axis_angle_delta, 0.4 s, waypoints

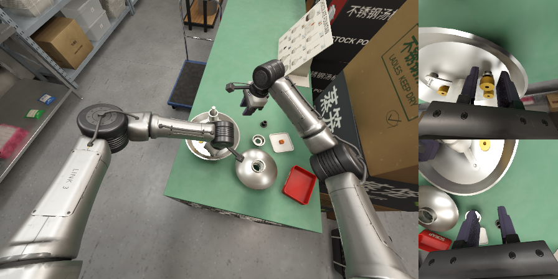R 621 -124 189, -4 19 -98, 98 20 0, 33. L 481 -3 91, 13 13 -98, -72 69 0, 33. Base. Camera 221 4 716, 43 3 -90, 6 -100 0

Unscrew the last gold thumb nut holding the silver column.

right position: 0.0 0.0 0.0
left position: -0.4 1.1 -0.1; rotation: 0.00 0.00 -1.00 52.6
base: 0.0 0.0 0.0
